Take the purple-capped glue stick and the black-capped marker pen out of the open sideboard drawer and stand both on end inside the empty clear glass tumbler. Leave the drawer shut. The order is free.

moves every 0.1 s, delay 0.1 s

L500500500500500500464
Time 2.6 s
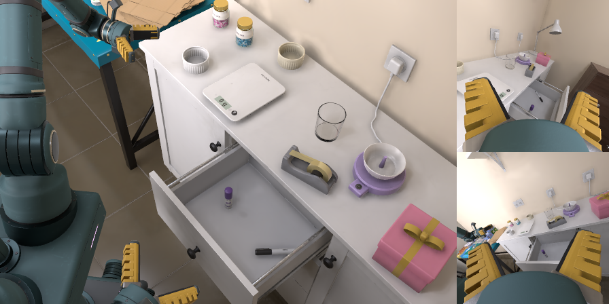C553 R475691332550507586581532450087e407616276 L448711497590507457458487410087e395638470

L504505496
L509512490500500501500
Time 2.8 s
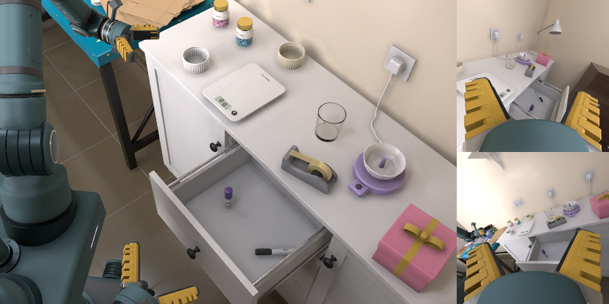C553 R475691332550507586581532450087e407616276 L448712496590507457459487410087e395639470

L517523481501499503500
L524533473503497506500
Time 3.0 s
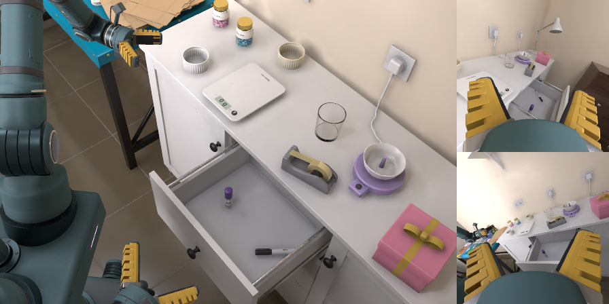C553 R475691332550507586581532450087e407616276 L451716493590509458459486410065e396640471

L530541467505495510500
L531544466506493514500
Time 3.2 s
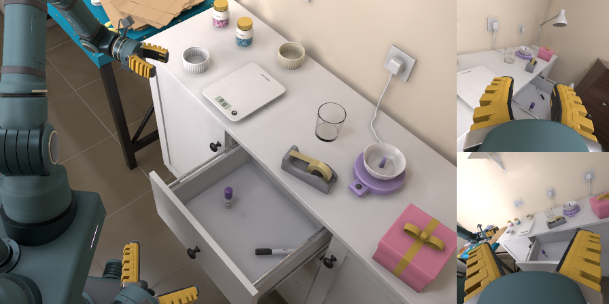C553 R475691332551507586581532450087e407616276 L458725486591516462463487408053e399641472

L532545465507493516500
L532546464507492517500
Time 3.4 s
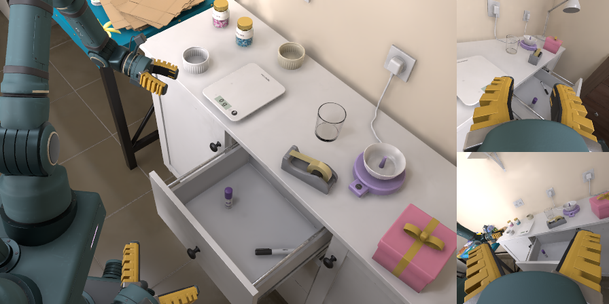C553 R475691332551507586581532450087e407616276 L465734479590528467470487406053e403641472

L532545465507492517500
L531545465507492516500
